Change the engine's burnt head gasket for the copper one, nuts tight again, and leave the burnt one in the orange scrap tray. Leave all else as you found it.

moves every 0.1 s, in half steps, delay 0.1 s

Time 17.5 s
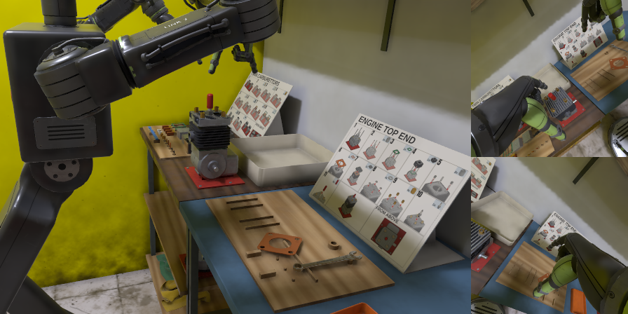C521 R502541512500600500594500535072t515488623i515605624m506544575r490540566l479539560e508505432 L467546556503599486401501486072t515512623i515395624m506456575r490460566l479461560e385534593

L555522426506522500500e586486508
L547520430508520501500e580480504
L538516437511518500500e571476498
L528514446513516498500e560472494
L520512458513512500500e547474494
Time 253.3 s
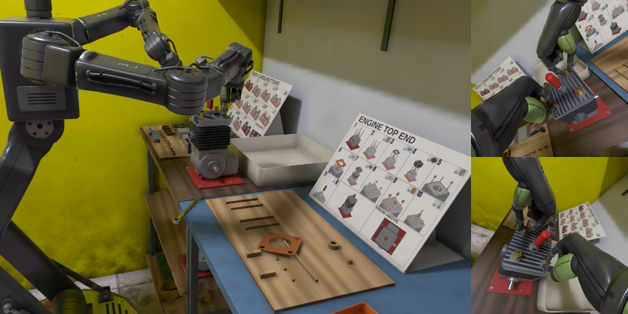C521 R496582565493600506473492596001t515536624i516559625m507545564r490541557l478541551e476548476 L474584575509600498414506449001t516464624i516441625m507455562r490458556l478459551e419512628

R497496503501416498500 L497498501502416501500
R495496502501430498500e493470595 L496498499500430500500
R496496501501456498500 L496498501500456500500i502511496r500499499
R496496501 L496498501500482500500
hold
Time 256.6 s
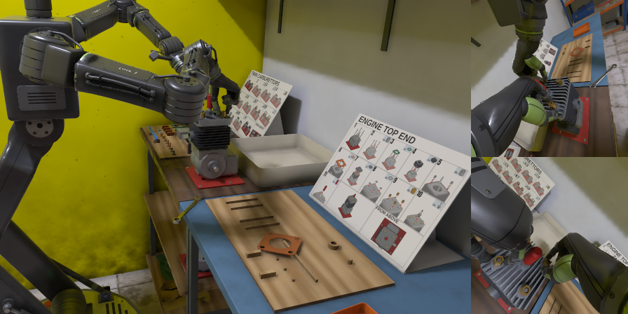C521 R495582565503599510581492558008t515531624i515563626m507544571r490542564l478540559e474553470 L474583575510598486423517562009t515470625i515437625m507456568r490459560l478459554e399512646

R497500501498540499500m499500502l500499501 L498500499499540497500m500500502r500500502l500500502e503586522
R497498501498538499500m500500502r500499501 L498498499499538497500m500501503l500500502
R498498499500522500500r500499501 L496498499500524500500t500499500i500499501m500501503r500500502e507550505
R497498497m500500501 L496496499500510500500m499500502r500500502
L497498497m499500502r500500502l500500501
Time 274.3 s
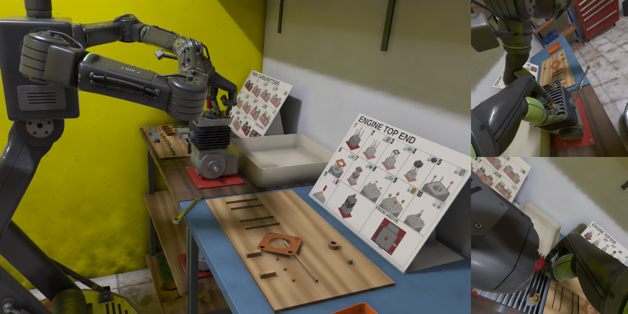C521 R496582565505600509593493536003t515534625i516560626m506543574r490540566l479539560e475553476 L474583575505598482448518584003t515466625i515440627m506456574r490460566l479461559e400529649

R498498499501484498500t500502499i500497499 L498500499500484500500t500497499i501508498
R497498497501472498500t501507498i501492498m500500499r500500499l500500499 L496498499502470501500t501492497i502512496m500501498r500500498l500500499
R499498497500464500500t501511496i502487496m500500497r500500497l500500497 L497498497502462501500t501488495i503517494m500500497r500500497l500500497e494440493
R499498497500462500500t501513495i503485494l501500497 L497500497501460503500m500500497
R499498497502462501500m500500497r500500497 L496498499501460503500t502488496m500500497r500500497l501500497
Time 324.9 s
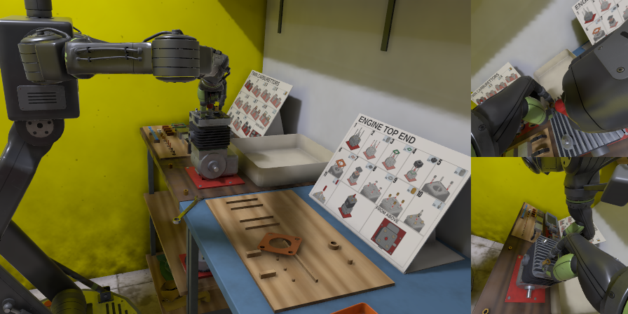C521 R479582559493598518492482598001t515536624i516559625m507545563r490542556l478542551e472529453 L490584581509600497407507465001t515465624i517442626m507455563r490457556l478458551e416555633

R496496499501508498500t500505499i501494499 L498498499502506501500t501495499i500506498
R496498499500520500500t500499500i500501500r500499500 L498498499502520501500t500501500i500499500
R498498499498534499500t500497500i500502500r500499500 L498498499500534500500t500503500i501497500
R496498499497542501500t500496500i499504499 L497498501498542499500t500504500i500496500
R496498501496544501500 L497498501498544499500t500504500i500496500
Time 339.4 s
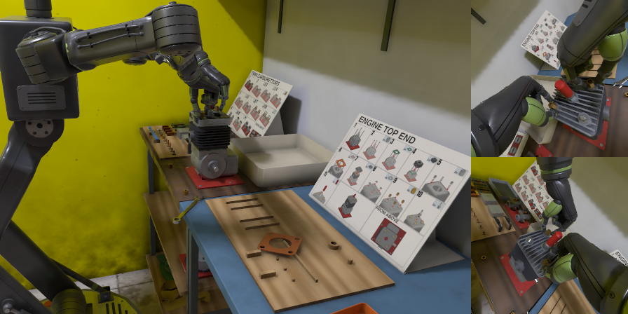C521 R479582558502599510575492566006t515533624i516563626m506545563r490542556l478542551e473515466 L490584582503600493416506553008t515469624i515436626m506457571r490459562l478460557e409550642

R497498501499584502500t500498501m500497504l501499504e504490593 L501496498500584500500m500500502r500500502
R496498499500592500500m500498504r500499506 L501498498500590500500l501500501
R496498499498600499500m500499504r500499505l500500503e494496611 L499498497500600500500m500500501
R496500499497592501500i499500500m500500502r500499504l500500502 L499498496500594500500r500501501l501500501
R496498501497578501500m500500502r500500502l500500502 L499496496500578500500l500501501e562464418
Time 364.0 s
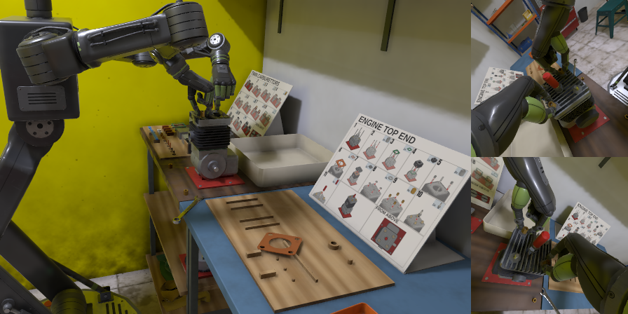C521 R479582559505600506598494518001t516535624i516558626m507545564r490541557l478542552e474515479 L490584582497600492465506594000t514462624i515439625m507455563r490459557l478459551e416549636

R498496499502452501500 L496496499500434500500t503489496r500498499
R498496499501452498500 L496496499498436499500
R498496499501450498500e496502447 L496496499499436497500
R498496499503450497500 L496496499501436498500
R498496499506452496500 L496496499498436499500
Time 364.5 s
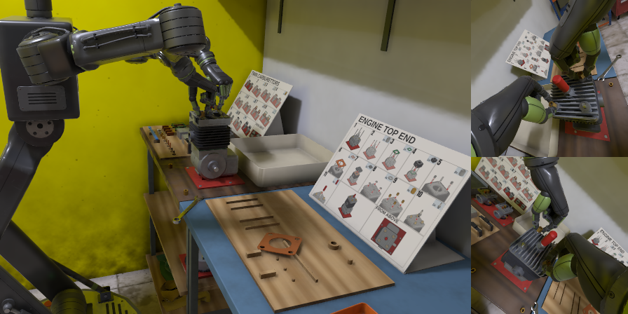C521 R479582559502600509579492561001t515535624i516558626m507545563r490543556l478542551e473517464 L490584582503600493418506556000t515463624i516440625m507455562r490457556l478459551e408546643

R499498497505452498500 L496496499498434499500
R499498497503450497500 L498496499500434500500
R499498497505454498500e492498476 L499496497500440500500
R499498497505462498500 L499496497500448500500
R498496499505472498500 L498496499500462500500
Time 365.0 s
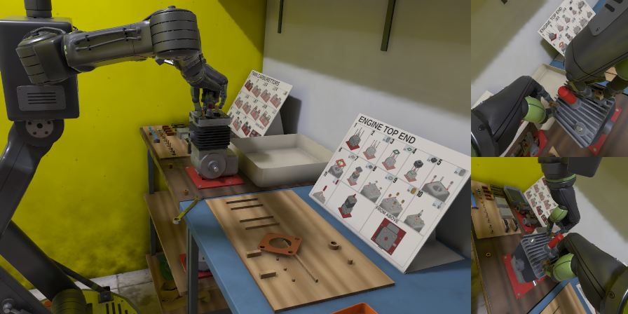C521 R479581559500599514544487589001t515535624i516558626m507545563r490543556l478542551e471517455 L490583582507600495400507501001t515463624i516440625m507455562r490457556l478459551e411545641

R498494499503486499500 L498494499500482500500
R498490499 L498490499
R497486501 L498484499e502486501
R497482501 L498482499500500500500
R498480499 L498480499t500488496l500499500
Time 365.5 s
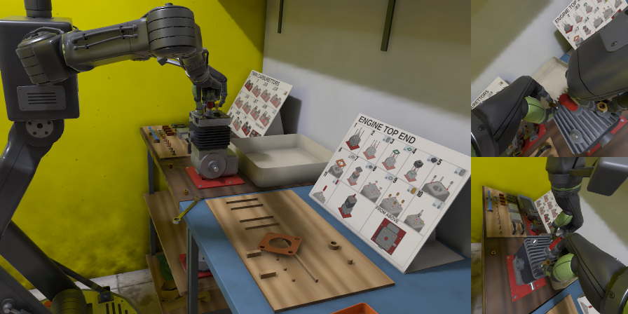C521 R479579559500599516536485592001t515535624i516558626m507545563r490543556l478542551e470516454 L490581582508600496401507489001t515463624i516440625m507455562r490457556l478459551e412543640

R498482499 L496482499
hold
hold
hold
R494494476500506500500e492494482 L483494524500506500500i502511496
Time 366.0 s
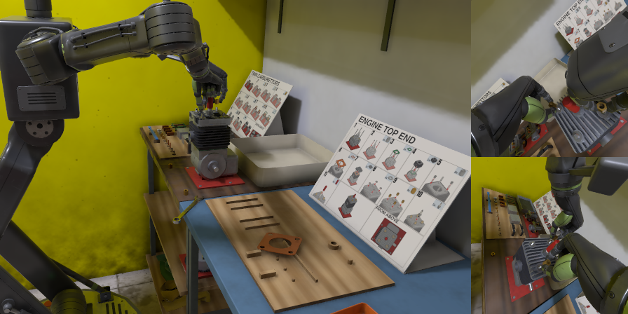C521 R479577559500599516536485592001t515535624i516558626m507545563r490543556l478542551e470515454 L490578581507600496401507489000t514463624i516440625m507455562r490457556l478458551e413542640

R489494449497514501500t502511497i502488496 L466492547500512500500t502490497i502510497
R477498430497522501500t502510497i502489496 L442496560500516500500i501509497
R465510426497528501500 L425508560498518499500t501491497
R454536451497530503500t501509497 L415524541498518499500
R445562482496528505500i501490497 L410542518498516499500i502508498
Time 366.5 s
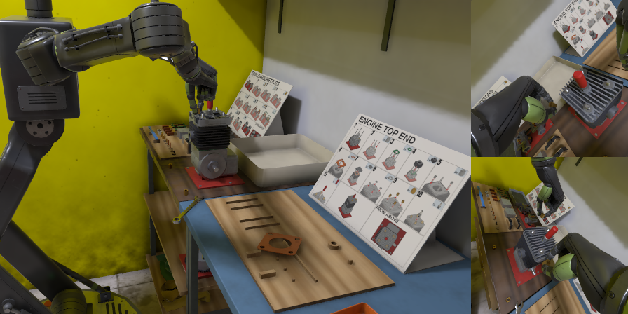C521 R474578543501599514553487584002t516535624i516558626m507545563r490543556l478542551e465518441 L476579595508600494400508501001t515463624i516440625m507455562r490457556l478458551e392544653

R452578502496522505500i501491497e529544538 L414558509498512499500t501492498i501508498
R467586509497516503500e530552547 L424568504498510499500
R481592506e524564534 L442582500498508499500e443524511
R491594501e514570520 L460592498498506499500e461526503
R497596497500500500500e507570515 L479598499t501492497e483516500
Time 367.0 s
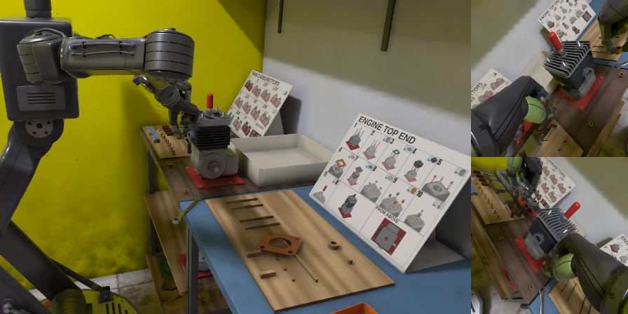C521 R465601544500599512565491575002t516534624i516558626m507545563r490543556l478542551e471534450 L456598596508599492401509512001t514463624i516440625m507455562r490457556l478458551e374551658

R499596497e502568513 L492602497e495544492
R499596497e500566513 L499602497
R498592499e496566511 L498602499
R498578499e493558508 L499590502
R499564497e493544508 L498578499
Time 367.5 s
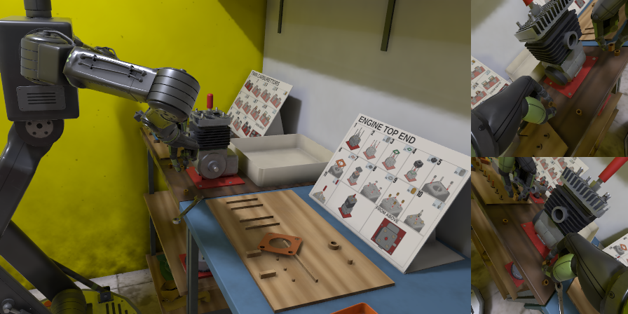C521 R465628544500599512565491575002t516534624i516558626m507545563r490543556l478542551e471552453 L455627596508599492401509513001t514463624i516440625m507455562r490457556l478458551e373563655

R499542497e495528507 L499554497
R499528497e496520505 L499534497
R498518499e497516503 L498522499
R498516499e498512506 L498518499
L498510499
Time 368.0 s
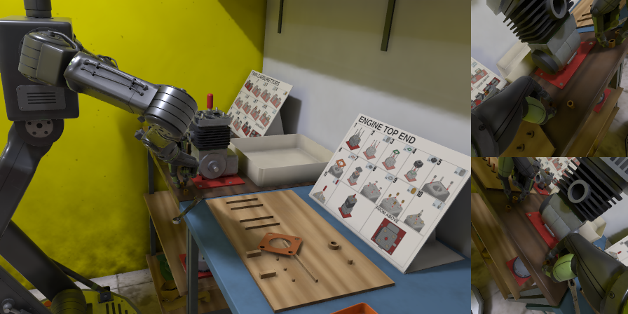C521 R465638544500599512565491575002t516534624i516558626m507545563r490543556l478542551e470557454 L454639596508599492401509513001t514463624i516440625m507455562r490457556l478458551e373568652

hold
Rt500508498
hold
Rt500506499i501493498 Lt501494498i501506498
Rt500502499i500498499 L500498500t500498499i500502499
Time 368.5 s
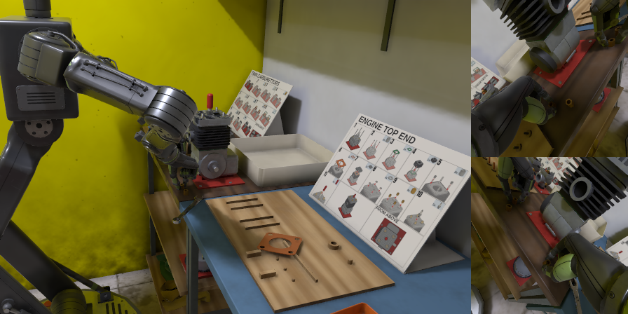C521 R465638544500599512565491575002t515534624i516558626m507545563r490543556l478542551e470557455 L454640596508599492401509513001t515463624i516440625m507455562r490457556l478458551e373568652

Rt500499500i500501500 Lt500501500i500499500
Rt500497500i500503500 Lt500503500i500497500
Rt500495500i499504500 Lt500505500i500496500
Rt499493500i499506499m500499505r500498504l501498502 Lt500504500
Rt499492501m500499504r500499503l500499503 Li500499500
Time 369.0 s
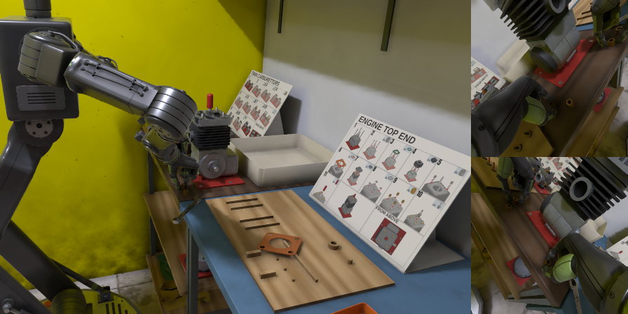C521 R465638544500599512565491575005t516533623i515562626m507545563r490543556l478542551e470557455 L454640596508599492401509513006t515466623i515436625m507455562r490457556l478458551e373568652

Rt499491501i500502500m500499507r500498507l501498505 Lt500502500
Rt499492501r500500504l500499503
Rt499492501m499501504r500500504 L499498497t500502501
Rt499492502m500500502r500500502l500500502 L498498495
Rm500500502r500500502
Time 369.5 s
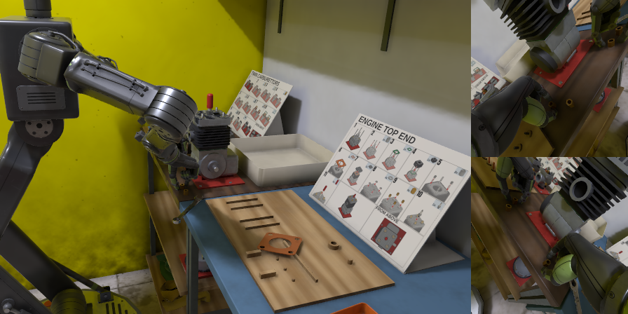C521 R465638544500599512565491575012t515528623i515565626m506544571r490541563l478540556e470557455 L454640596508599492401509513008t515468624i515435625m507455562r490457556l478458551e373568652

Rm500500502r500500502 L499498497
Rm500500502l500500502 Lt500502500
Rm500500502r500499501
R497488497r500499501 L499484497
R497464497 L499458497t500501500
R500432489t500502500 L498428499m500501504r500502504l501502502
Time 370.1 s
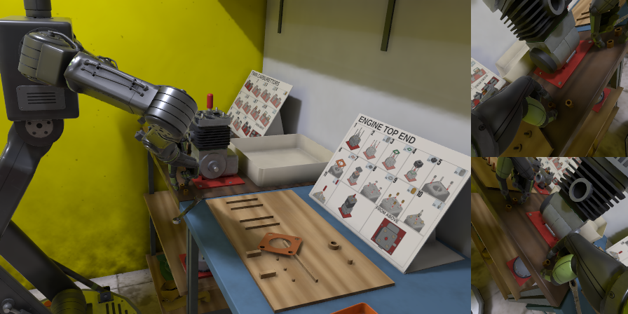C521 R465636544500599512565491575017t514523625i515565626m507544574r490540566l478540559e470555454 L454638596508599492401509513010t514470624i515435625m507455562r490457556l478458551e373567653

R501412475t501506499e500438464 L498406499m500502507l500501503
R498402465e494428453 L499394497t501501500m500501506r500502507l501502505
R498400459t500504499e485424448 L499390497l500501504
R499410461e481432448 L498400499m500500502r500500504
R499428468e477448458 L499422497m500500502r500500502l500500502e502476505
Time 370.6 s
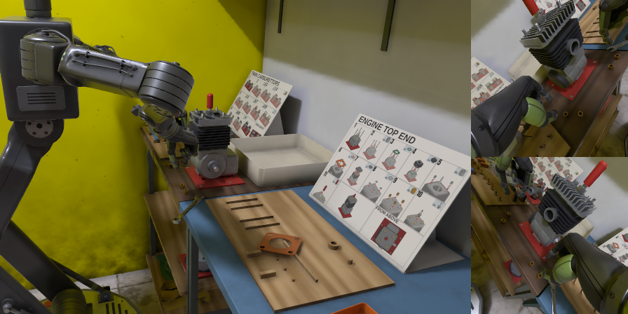C521 R465612536500599512565490575012t515528624i515565626m507544574r490540566l478540559e467537441 L455611596508599492401509513010t515471624i516435625m507457569r490459563l478460556e373554657

R499454480e484466473 L499450497m500500502r500500502e505476504
R498480493 L498478499m500500502r500500502l501500502e506482502
Lm500500502
Lm500500502
Lm500500502l500501501
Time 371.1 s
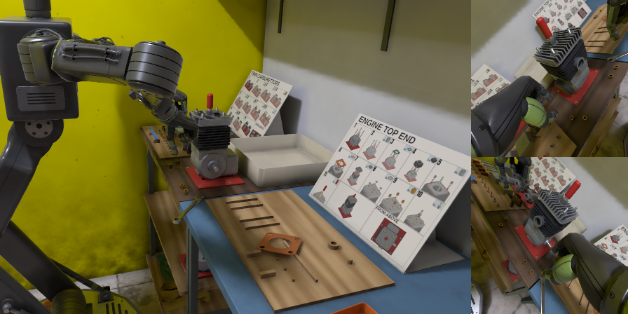C521 R465604533500599512565491575011t515528624i515565626m507544574r490540566l478540559e465533437 L455602596508599492401509513010t515471624i516435625m507457572r490459566l479460559e373551658

Rt500499500i500502500m500500501 Lm499500502
R499498497t500491502i500512502m499501512
Rt500476502i501525502m498510532 Lm500499501
Rt500466500i504532500m497543547
Rt500469497i506526497m498557537
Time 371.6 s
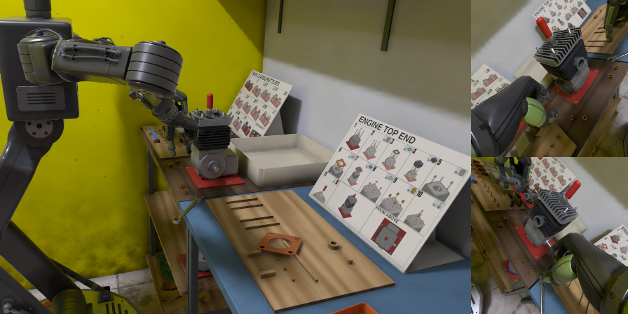C521 R465604532500599512565491575051t515507627i516589628m504555608r490540566l478540559e465533437 L455602596508599492401509513010t515471624i516435625m506456574r490459566l478461560e373551658

Ri507516496m502544518
Ri505508498m503527502
hold
Ri501501500
R498482499t500511501i500485501m500489499 L498488499
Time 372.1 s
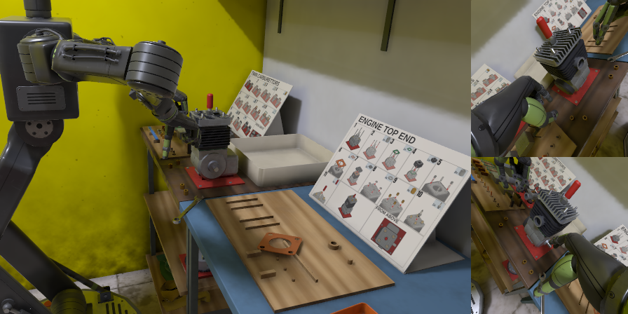C521 R465604532500599512565491575096t515488623i524606624m506606625r490540566l478540559e465533437 L455602596508599492401509513010t515471624i516435625m507456574r490459566l478461560e373551658

R498454499i500488501m500488500 L498470499
R498424499t500514501i500488500m500488500 L498450499
R498400499t500512500i500489500m500488500e482436485 L499436497
R499390502t500512500i500488500m500488500e479428492 L497426497
R504388512t500512500i500488500m500488500e482426498 L494420498502502501500
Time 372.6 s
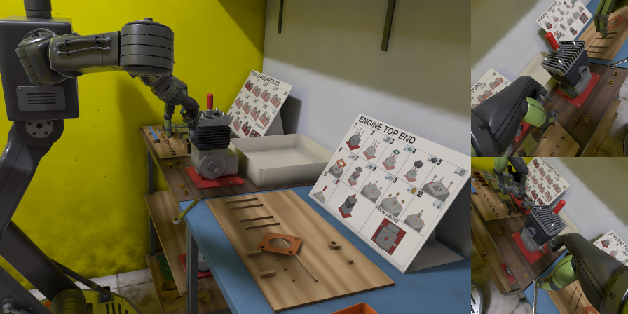C521 R465583533501599512565491575063t515508624i524585626m506586625r490540566l478540559e461519434 L455589596508599492401509512010t515471624i516435625m507456574r490459566l478461560e374546659

R514398531497496501500t500511500i500490500m500488500 L491420497503502503500
R525414554496490501500t501505500i500497500m500497500l501500500 L484422490503504503500
R536438577494488500500t502520496i499490498m500491497r500500498l501500498 L480424486503506503500
R543464592494486500500t500503500i500498500m500498500r499500500l501499500 L472428483507508505500
R547486598494484498500t501513498i500491499m500491499r500500499 L467434479506510507500
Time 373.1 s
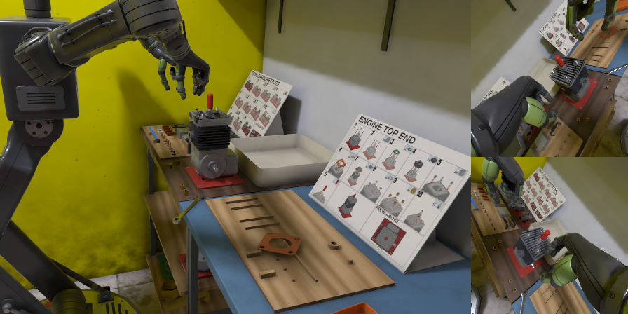C521 R473563549500600507558494581031t516526623i523572624m506573624r490540565l479539558e465505450 L450568593505600495402506517010t515471624i516435625m507456574r490459566l478461560e377537659

R548496596494484498500t499493502i501503501m500501502r500500501e529490602 L466438477506510507500
R541500585494488498500t499494501m500502501l500500501 L469448480506508507500
R533500567497490497500t499492501 L474460484505506504500
R519500541499494497500 L483472488503504503500
R508500514
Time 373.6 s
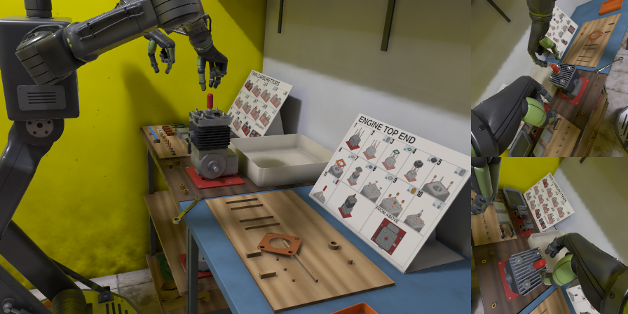C521 R483562570501600502549498587040t515520624i524574625m506574626r490540566l479539560e470504471 L443555589500600500403500524010t515471624i516435625m507456574r490459566l478461560e381529657

R501500498500500500500 L498496495500502500500
hold
hold
R499518496
R501538496
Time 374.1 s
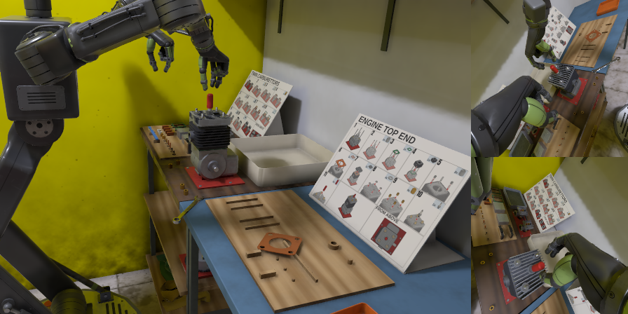C521 R484564570500600502548498587040t515519624i524575625m506574626r490540566l479539560e470505472 L443555589500600500403500525010t515471624i516435625m507456574r490459566l478461560e381529657

R501552496
R499558497e508522507
R497556497e507520509
R497550497
R499538497
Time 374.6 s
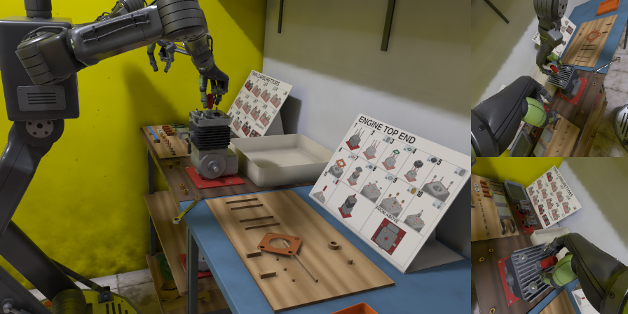C521 R484579570500600502549498587040t515519624i524575625m506574626r490540566l479539560e473511473 L443555589500600499403500525010t515471624i516435625m507456574r490459566l478461560e381529657

R499528497
R499514497
hold
hold
Rt500505500i500495500m500494500
hold
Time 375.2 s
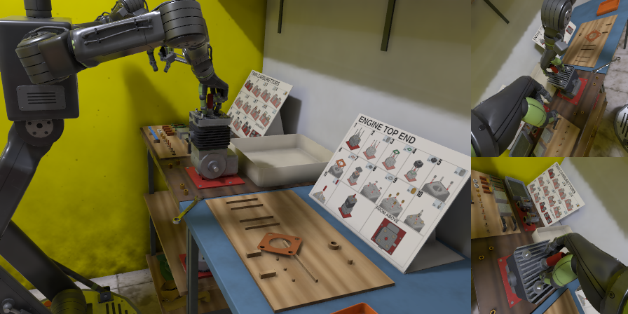C521 R484583570500600502549498587039t515520624i524574625m506573626r490540566l479539560e473514474 L443555589500600499403500525010t515471624i516435625m507456574r490459566l478461560e381529657

Rt500505500i500495500m500494500
Rt500505500i500494500m500494500
Rt500505500i500495500m500494500
Rt500505500i500494500m500494500
Rt500505500i500494500m500494500
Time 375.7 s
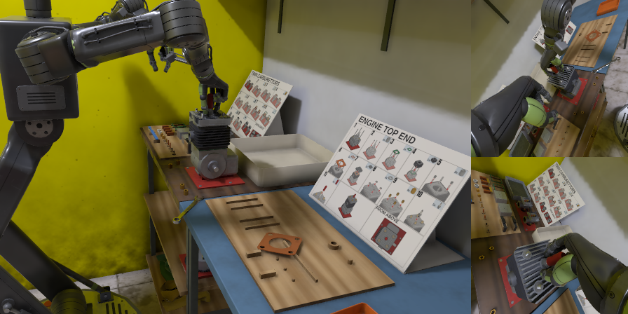C521 R484583570500600502549498587023t515526625i524565626m506563626r490540566l479539560e473514474 L443555589500600500403500525010t515471624i516435625m507456574r490459566l478461560e381530657

Rt500506500i500494500m500494500
Rt500506500i500494500m500499499
Rt500503500i499499500
Rt501509497i499495498m500494497r500500499l500500499
Rt502517494i498492497m499489496r500500497l501500497
Rt503523491i498488495m499486494
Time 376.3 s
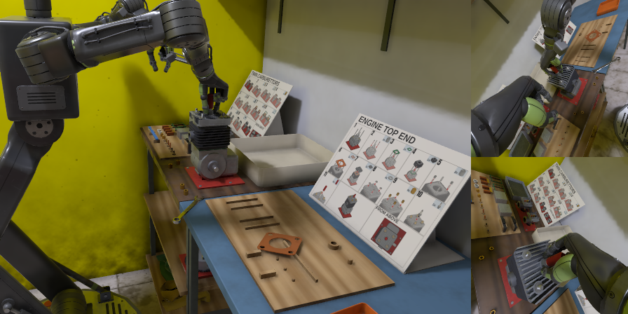C521 R484583570500600502549498587016t515530624i524560626m507561625r490540566l479539559e473514474 L443555589500600499403500525010t515471624i516435625m507456574r490459566l478461560e381530657

Rt502520493i498490496m499488495r500500497l501501497
Rt503522493i498489496m499487495r500500497l501500497
Rl500500498
Rr500500497l500500498
Rt502522492r500500497l500500498
hold
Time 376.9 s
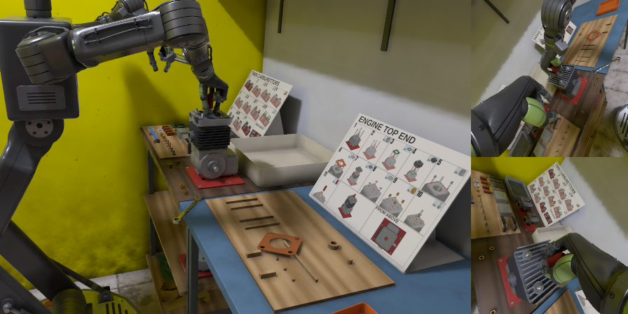C521 R484583570500600502548498587013t515531624i524558625m505560626r490540560l479539554e473514474 L443555589500600499403500525010t515471624i516435625m507456574r490459566l478461560e381529657

R499494497r500501498l500501498
R499486497
R499476497
R499466497i498491497r500501499l500501499
R499462497
